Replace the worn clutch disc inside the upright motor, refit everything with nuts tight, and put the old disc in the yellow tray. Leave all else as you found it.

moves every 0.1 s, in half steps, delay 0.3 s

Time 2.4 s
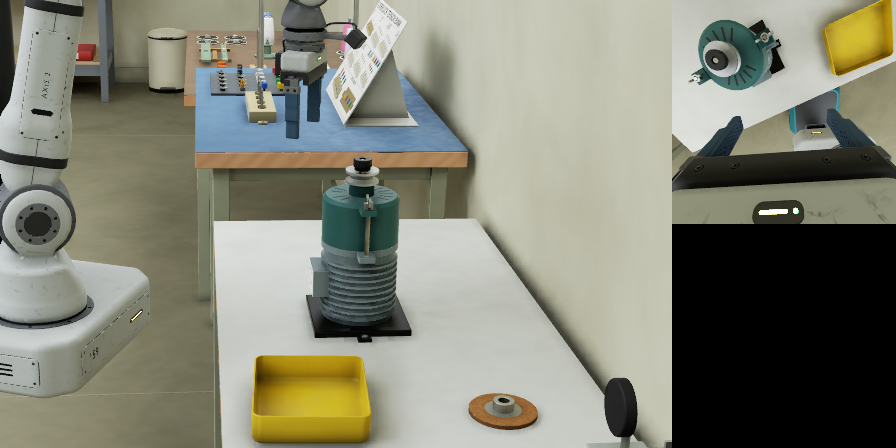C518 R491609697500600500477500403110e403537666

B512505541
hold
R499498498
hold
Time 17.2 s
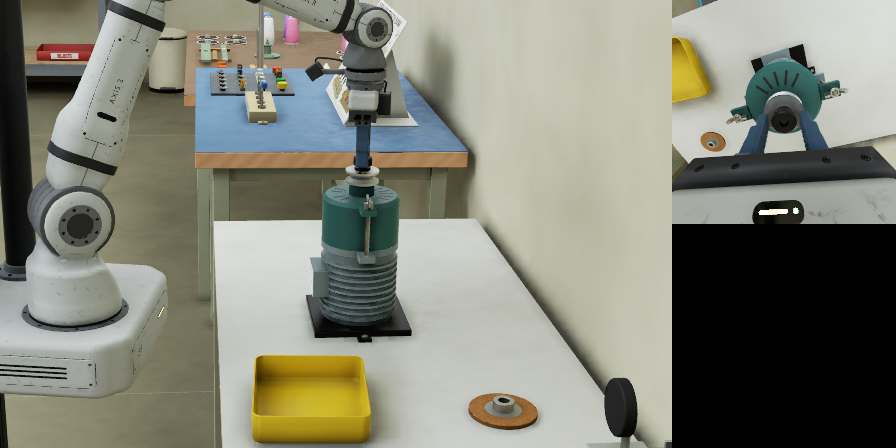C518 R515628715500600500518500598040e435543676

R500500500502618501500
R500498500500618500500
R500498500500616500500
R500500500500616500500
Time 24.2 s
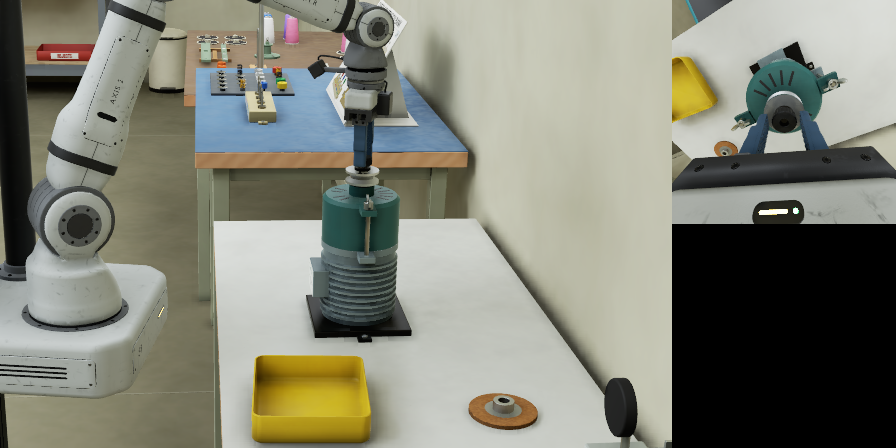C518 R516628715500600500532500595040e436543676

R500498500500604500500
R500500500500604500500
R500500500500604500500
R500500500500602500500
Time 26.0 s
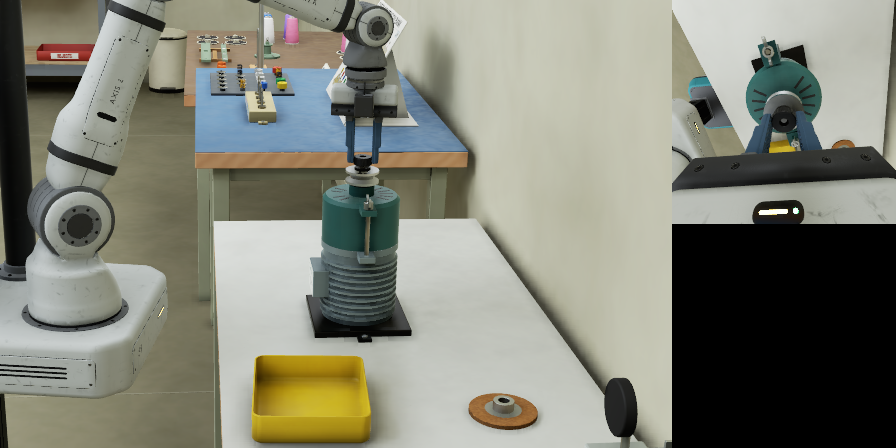C518 R516628715500600500600500503031e435543676

R500498500500396500500
R498496499498396499500
R498496499498396499500
R498496499500396500500
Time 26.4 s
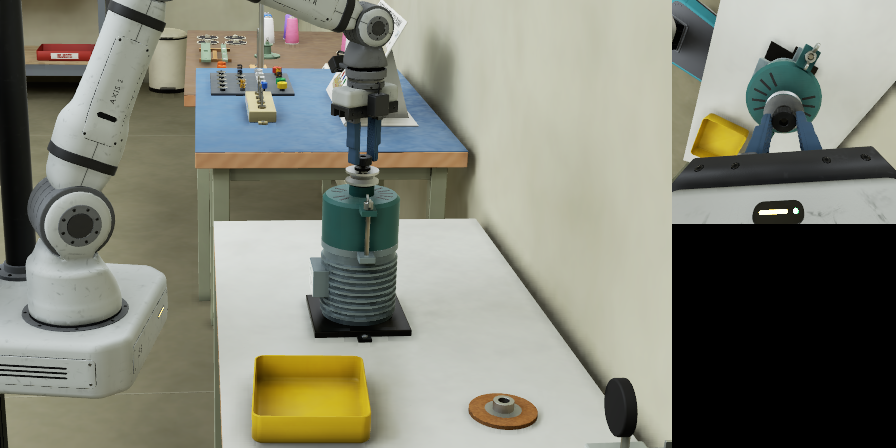C518 R516628715500600500571500570031e435543676

R498496499500402500500
R500498500500436500500
hold
hold
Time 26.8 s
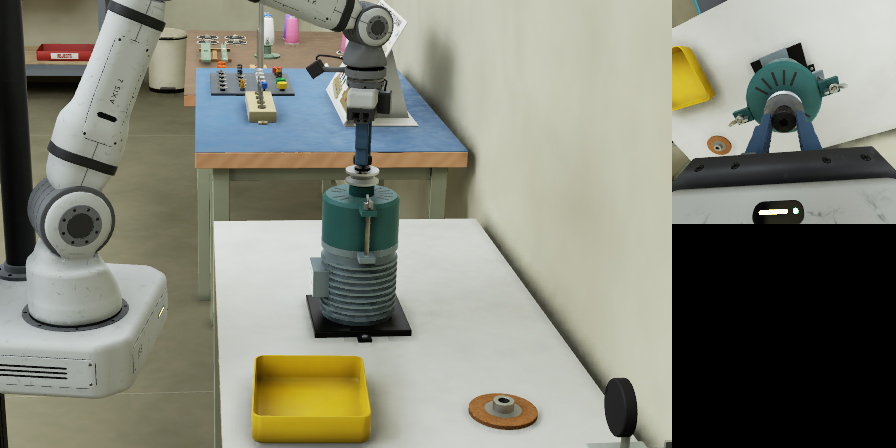C518 R516627715500600500505500600031e435543676

R500500500500500500500
R498496499
R499478498500502500500
R500460492500504500500
R507456469500514500500
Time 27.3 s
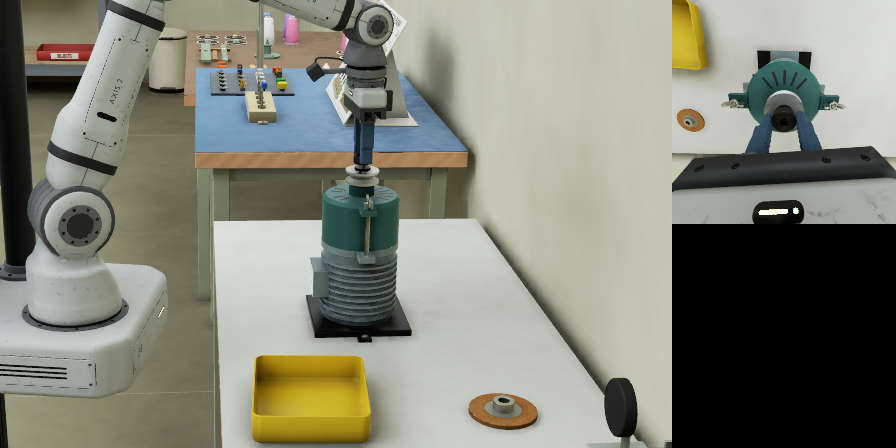C518 R516627715500600500477500597031e435543676

R515464440500524500500
R520486414500534500500
R524510401500540500500
R525536399500546500500
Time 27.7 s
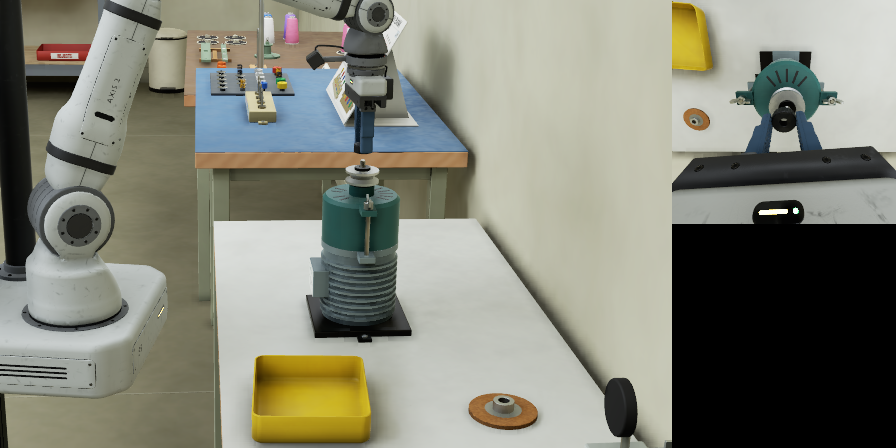C518 R516621713500600500481500598031e434542674

R523552405500550500500
R520568414498554499500
R518578424498556499500
R516588436498558499500
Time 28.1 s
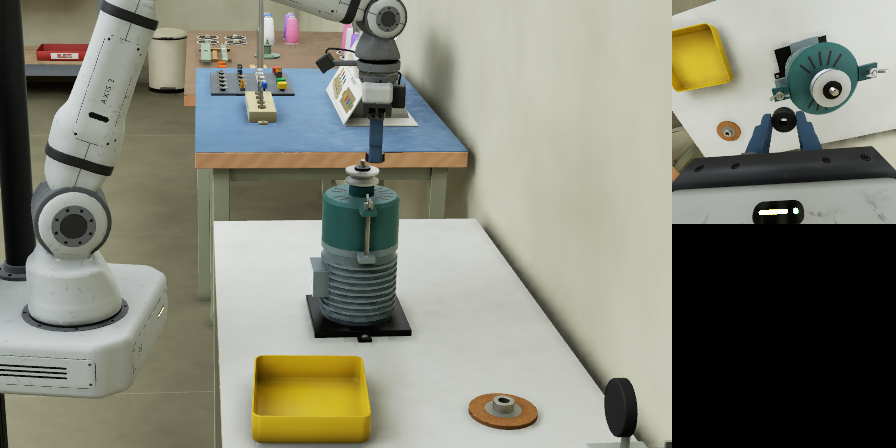C518 R521622694500600501509499600031e434541668

R513596448500558500500
R510602459500558500500
R507606467500558500500
R505608474500556500500
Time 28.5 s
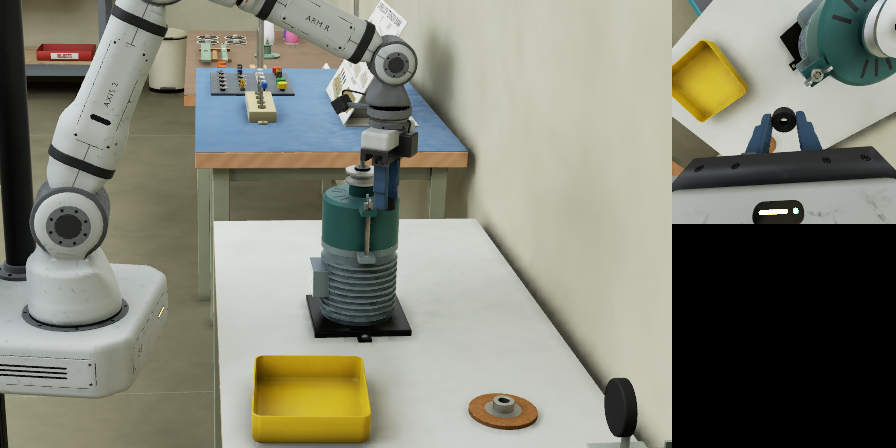C518 R525638677500600500547500588031e440543665

R505608483500554500500
R503610488500552500500
R500610494498550499500
R501610498499546498500
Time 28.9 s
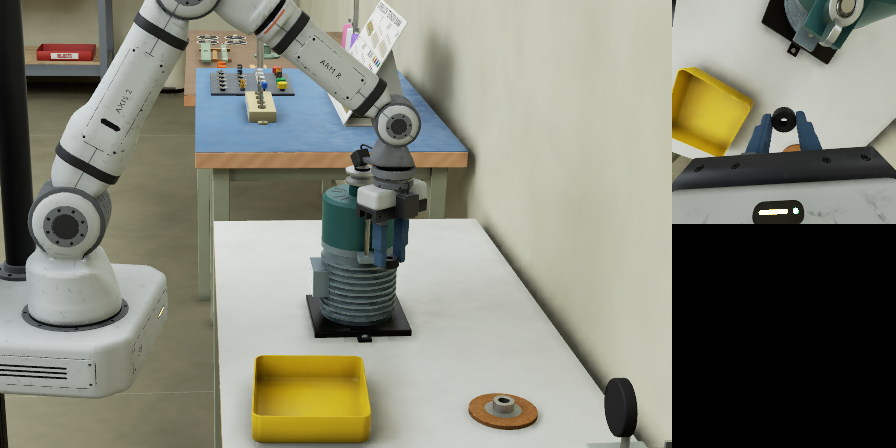C518 R526663670500600500582500557031e454550663

R500606500501538498500
R500590500500528500500
R500568500500516500500
R500542500
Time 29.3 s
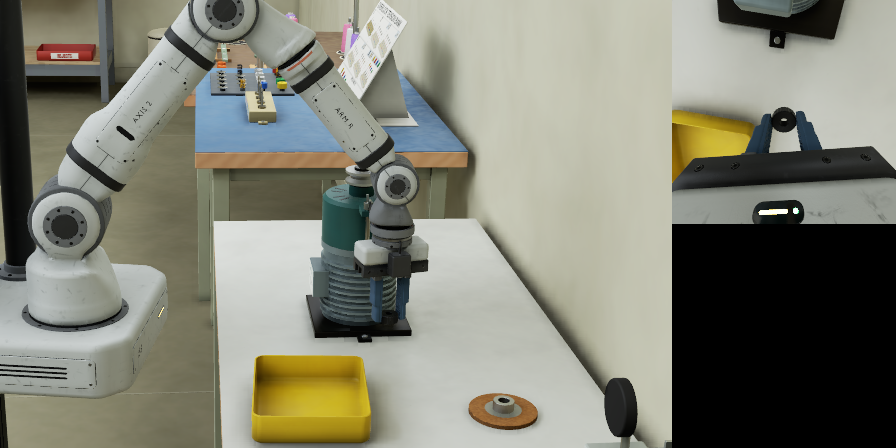C518 R527686669500600500597500526031e467559664

R500524500500502500500
hold
R500502500
hold
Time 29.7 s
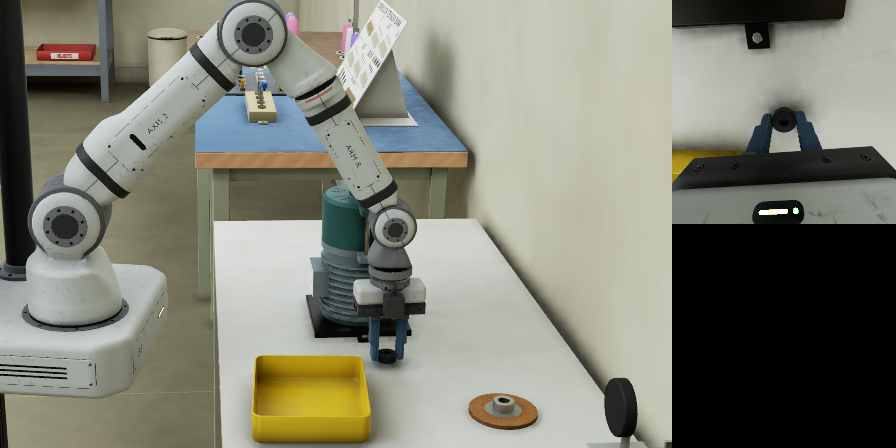C518 R527699669500600500599500516031e472564664

hold
R500502500500500500515
hold
hold
hold
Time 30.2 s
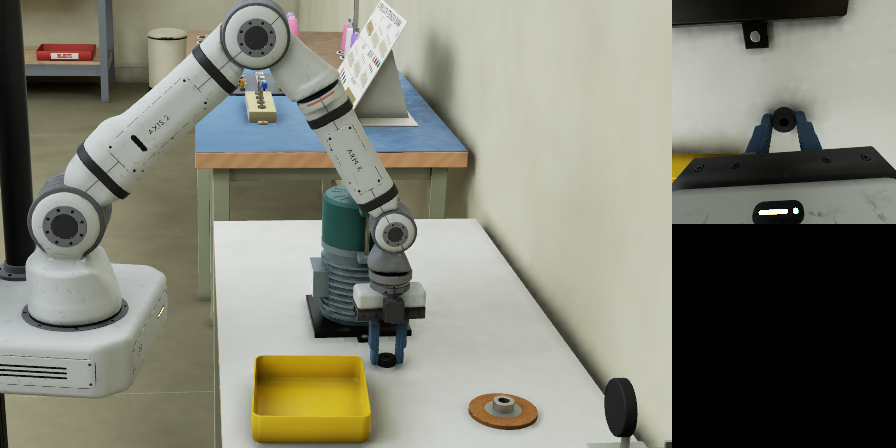C518 R527700669500600500599500516031e473565664

hold
hold
R500486500
R500462500
R498432499501502498503
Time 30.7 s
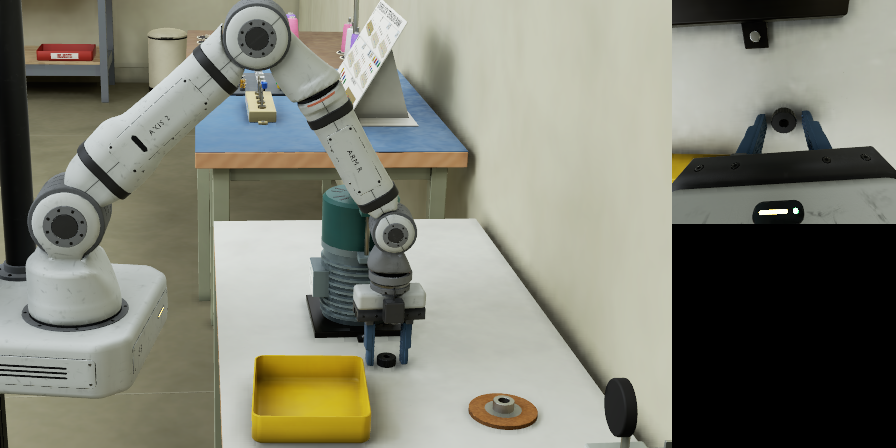C518 R527700669500600500599500516046e473565664

R498408501500504500500
R496392505500506500500
R497386510500506500500
R496386513500508500500
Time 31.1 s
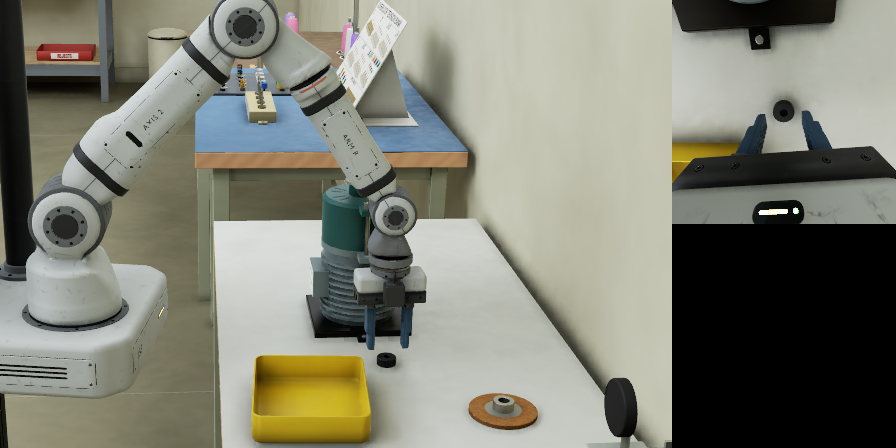C518 R527690669501600500599499515046e469561664

R495388517499510502500
R495390524499510502500
R494390529500510500500
R492392537502510501500
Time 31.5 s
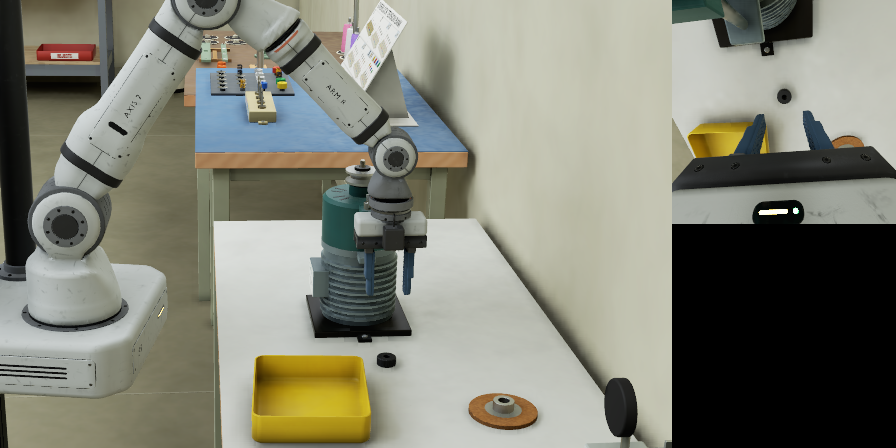C518 R526664671501600500600500509049e452549664

R488396542502510501500
R487400552500510500500
R486406563500510500500
R484416572500508500500
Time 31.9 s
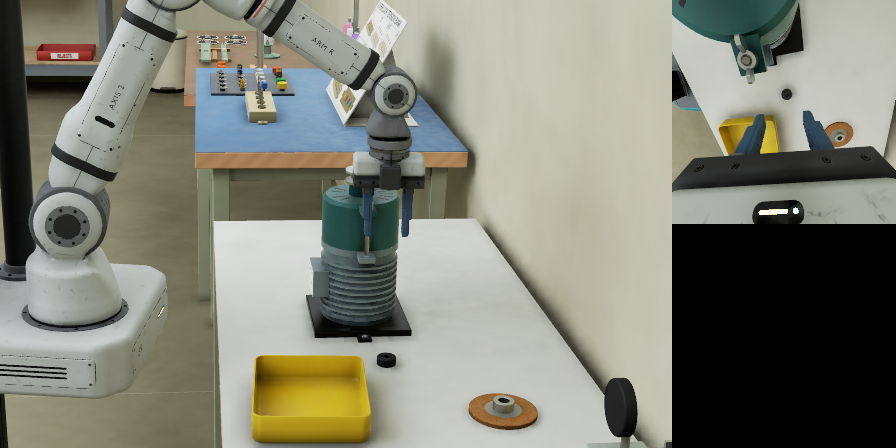C518 R524642678500600500600500501049e441544665

R481428582501508502500
R478442592501508502500
R475460601500508500500
R476486597500508500500
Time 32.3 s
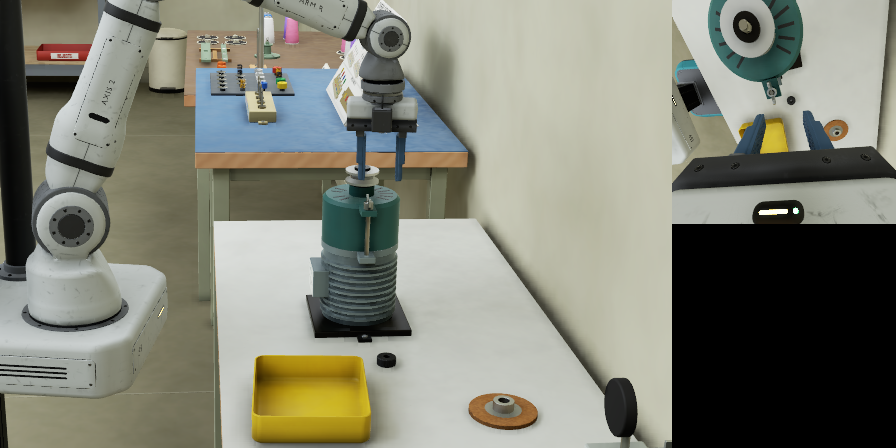C518 R521626691501600499600499496049e435542668

R481514580500506500500
R490540551502504501500
R495556524
R498554506502502501500
